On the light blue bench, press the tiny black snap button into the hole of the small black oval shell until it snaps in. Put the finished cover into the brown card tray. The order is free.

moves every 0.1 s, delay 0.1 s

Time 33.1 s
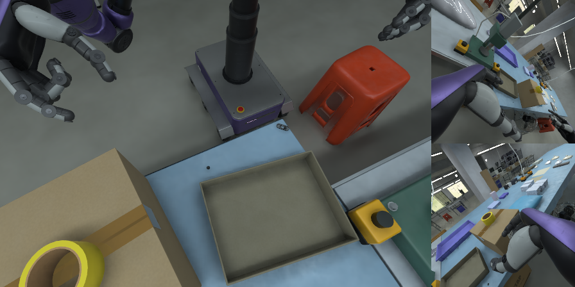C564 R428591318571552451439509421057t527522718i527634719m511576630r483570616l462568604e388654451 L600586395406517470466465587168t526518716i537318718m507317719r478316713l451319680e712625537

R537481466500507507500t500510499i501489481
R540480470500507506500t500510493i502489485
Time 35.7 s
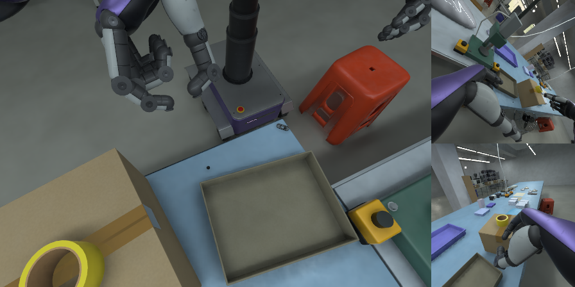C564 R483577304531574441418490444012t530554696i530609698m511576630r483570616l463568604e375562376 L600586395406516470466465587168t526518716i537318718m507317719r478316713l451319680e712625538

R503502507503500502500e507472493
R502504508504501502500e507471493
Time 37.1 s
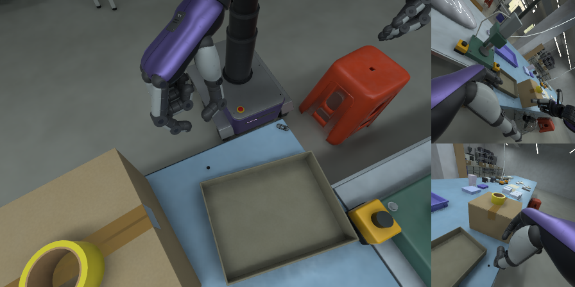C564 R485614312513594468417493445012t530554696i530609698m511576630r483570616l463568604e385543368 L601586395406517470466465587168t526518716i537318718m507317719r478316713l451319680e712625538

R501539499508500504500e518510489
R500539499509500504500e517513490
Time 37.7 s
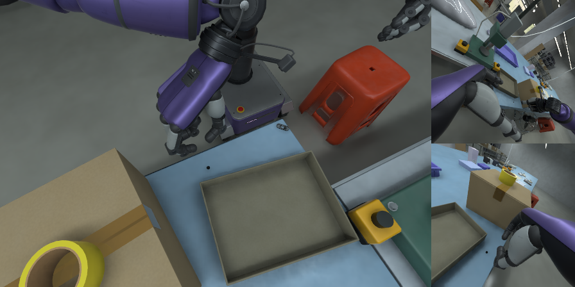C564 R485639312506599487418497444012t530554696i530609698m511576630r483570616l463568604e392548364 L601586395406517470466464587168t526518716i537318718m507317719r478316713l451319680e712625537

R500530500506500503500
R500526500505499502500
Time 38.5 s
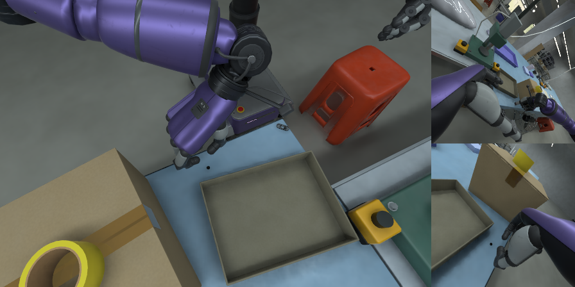C564 R485657312500600500417500443012t530554696i530609698m511576630r483570616l463568604e400554361 L600586395406517470466465587168t526518716i537318718m507317719r478316713l451319680e712625538

hold
R500499501
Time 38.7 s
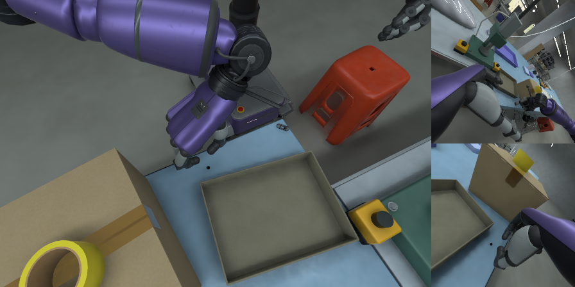C564 R485657312500600500418500443012t530554696i530609698m511576630r483570616l463568604e399555361 L600586395406517470466465587168t526518716i537318718m507317719r478316713l451319680e712625538

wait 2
R500498502
hold
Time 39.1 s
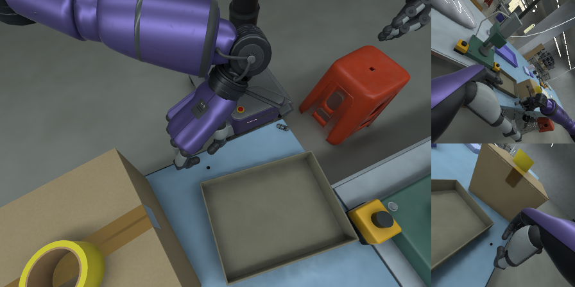C564 R485657312500600500418500443012t530554696i530609698m511576630r483570616l463568604e399555361 L600586395406517470466465587168t526518716i537318718m507317719r478316713l451319680e712625538

hold
hold
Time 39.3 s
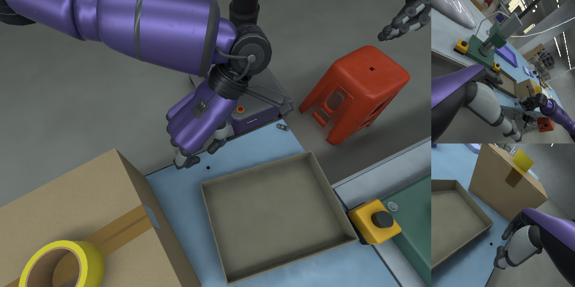C564 R485656312500600500418500443012t530554696i530609698m511576630r483570616l463568604e399555361 L600586395406517470466465587168t526518716i537318718m507317719r478316713l451319680e712625538

R500502499t500503500i500496500
R501506497t500502499i500497499m500500499r500500499
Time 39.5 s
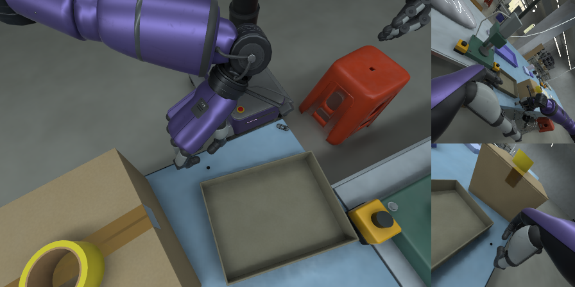C564 R485657312500600500418500443012t530555696i530609699m511576630r483570616l463568604e400555360 L600586395406517470466465587168t526518716i537318718m507317719r478316713l451319680e712625538

R503513495t500508497i501491496m500500496r499501496l500501497
R504517493t500501499i500497499m499500500r499500500l501500500
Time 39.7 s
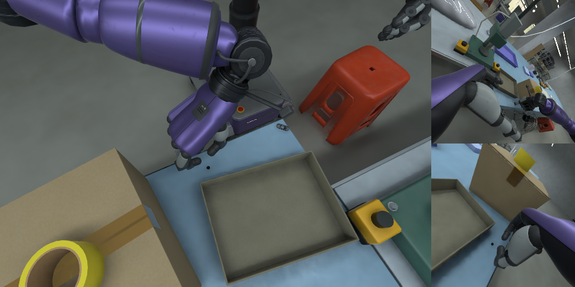C564 R486660310500600500418500443007t530558695i531605697m511576628r483570615l463569603e401556360 L601586395406517470466465587168t526518716i537318718m507317719r478316713l451319680e712625538

R504518493t500506498i501492497m500500498r500500497l500500498
R503516494t499499502i499502502m500500503r500500502l500499502
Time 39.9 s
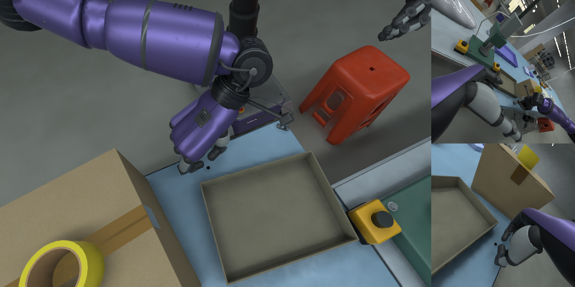C564 R487664308500600501417500444004t530560694i531603697m511576628r482570614l463569603e403558359 L601586395406517470466465587168t526518716i537318718m507317719r478316713l451319680e712625538

R502512497t500502500i501497499m499500500r500500499l500500499e515506495
R501507498t500497502i500504502m499500503r500500502l501500502
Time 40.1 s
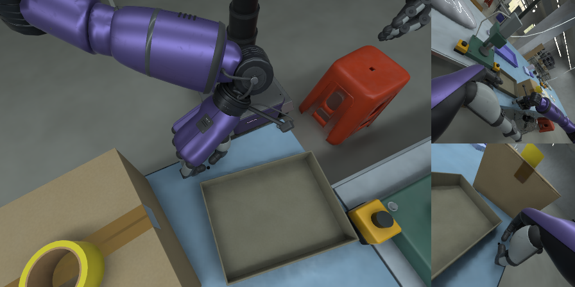C564 R487667307499600501417500444003t529561695i531603697m511576629r483570614l462568603e404559359 L600586395406517470466465587168t526518716i537318718m507317719r478316713l451319680e712625537

R500504500
R500502501t500498501
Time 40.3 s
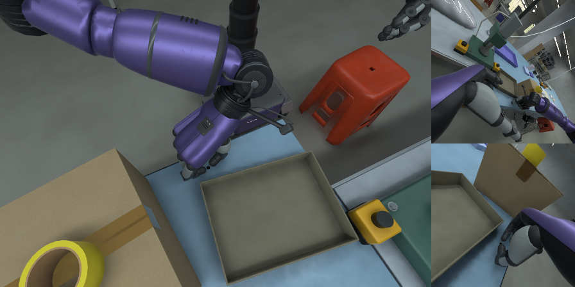C564 R487668307500600500417500444005t529559696i531604698m510576630r483570615l463568604e405559359 L600586395406517470466465587168t526518716i537318718m507317719r478316713l451319680e712625537

hold
hold
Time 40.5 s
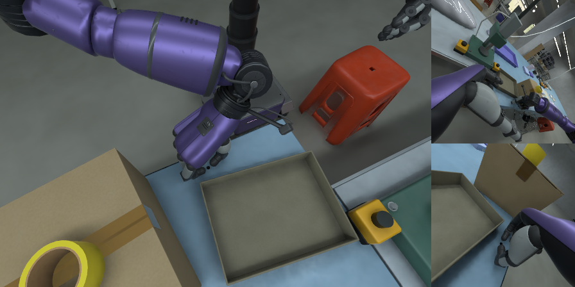C564 R487668307500600500417500443005t529559696i531605697m510576630r483570615l463568604e404559359 L600586395406517470466465587168t526518716i537318718m507317719r478316713l451319680e712625538

R500499501
R500498501t500506500i500497501m499500500
Rt500507500i501496501
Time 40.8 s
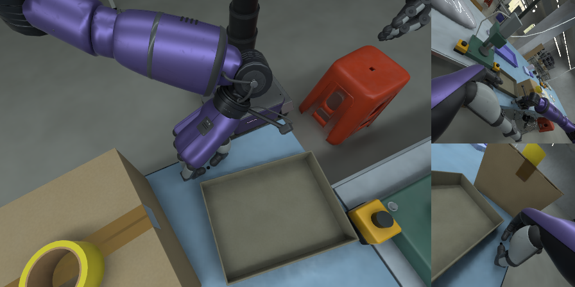C564 R487668307500600500418500443005t529559696i531605698m510576630r483570615l463568604e404559359 L600586395406517470466465587168t526518716i537318718m507317719r478316713l451319680e712625538

Ri501495500
Rt500503500i501494500
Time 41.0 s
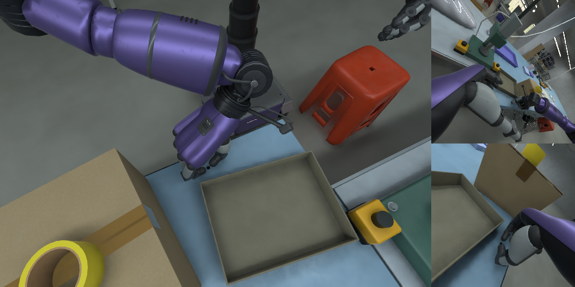C564 R487668307500600500418500443000t529565696i532602699m509576630r483570615l463568604e404559359 L600586395406517470466465587168t526518716i537318718m507317719r478316713l451319680e712625538

Rt500502500i501494500
Rt500502500i501495500
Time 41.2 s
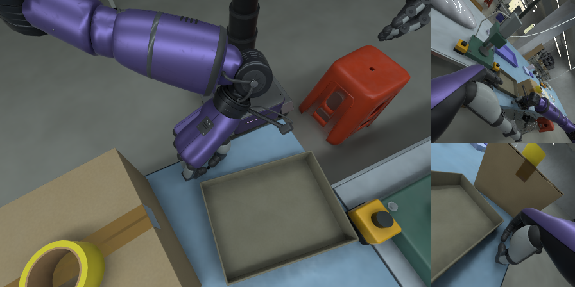C564 R487668307500600500418500443000t530566696i533599699m509576630r483570615l463568604e404559359 L600586395406517470466465587168t526518716i537318718m507317719r478316713l451319680e712625538

Rt500503500i501494500
Rt500504500
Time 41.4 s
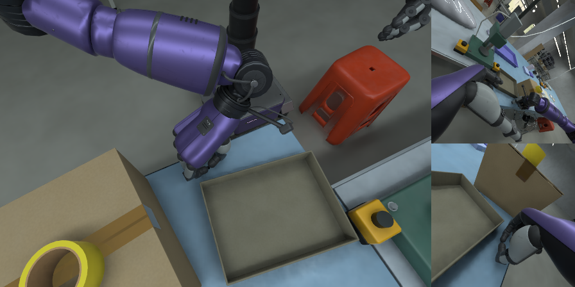C564 R487668307500600500418500443000t530567696i533596699m509576630r483570615l463568604e404559359 L600586395406517470466465587168t526518716i537318718m507317719r478316713l451319680e712625538

Rt500505500
Rt500501499i499498499m500501499l500500499
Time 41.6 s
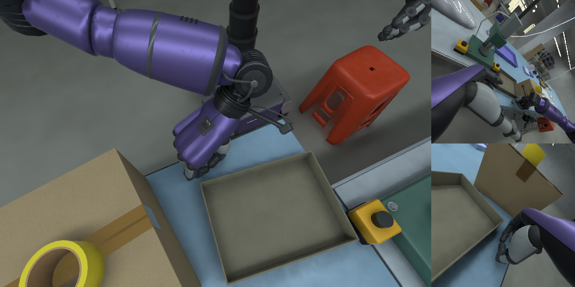C564 R487668307500600500418500443000t529569696i534594699m509576630r483570615l463568604e404559359 L600586395406517470466465587168t526518716i537318718m507317719r478316713l451319680e712625538

Rt500503498i499496497m501500495r500501496l500501496
Rm501499494r500500495l501501495
